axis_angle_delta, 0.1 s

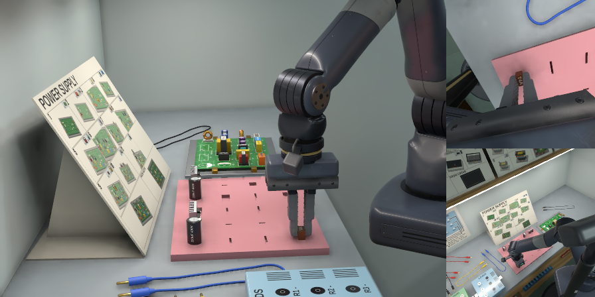R 188 426 30, 0 0 -100, 84 54 0, 11. Camera -205 1293 453, 50 -81 -29, -85 -52 -3

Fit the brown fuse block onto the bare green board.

position: -0.1 0.0 0.3; rotation: 1.00 0.05 0.00 0.1; gripper: 0.0
